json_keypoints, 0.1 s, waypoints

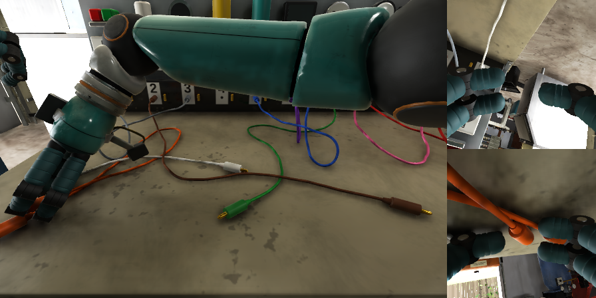R 385 235 7, -42 53 -74, -87 -46 16, 25, tips 0 -22 130, 12 21 130, -12 20 131. L 511 337 131, 67 0 -74, -27 93 -24, 26, tips 0 22 129, 12 -21 131, -12 -21 131. Base. Head 0 29. Camera 191 0 191, 88 0 -48, 0 -100 0
{"right": {"points": [434.9, 171.7, 95.8, 404.5, 245.6, 3.5, 365.1, 224.6, 10.7], "thumb": [0.0, -21.8, 130.0], "index": [11.5, 20.8, 130.1], "middle": [-11.5, 20.4, 130.6]}, "left": {"points": [430.3, 336.1, 219.9, 504.7, 357.9, 125.4, 517.1, 315.1, 136.5], "thumb": [0.0, 22.1, 129.2], "index": [11.5, -20.9, 130.9], "middle": [-11.5, -20.8, 130.6]}, "base": [0.0, 0.0, 0.000], "head": [-0.001, 0.499]}

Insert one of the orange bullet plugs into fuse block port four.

{"right": {"points": [435.0, 171.7, 93.4, 401.0, 243.6, 1.6, 369.2, 226.7, 7.4], "thumb": [0.0, -17.8, 129.0], "index": [11.5, 16.3, 130.2], "middle": [-11.5, 15.9, 130.5]}, "left": {"points": [431.3, 336.4, 219.8, 505.3, 358.0, 125.0, 517.9, 315.3, 136.2], "thumb": [0.0, 22.4, 129.4], "index": [11.5, -20.8, 131.0], "middle": [-11.5, -20.8, 130.9]}, "base": [-0.1, -0.6, 0.000], "head": [-0.004, 0.496]}
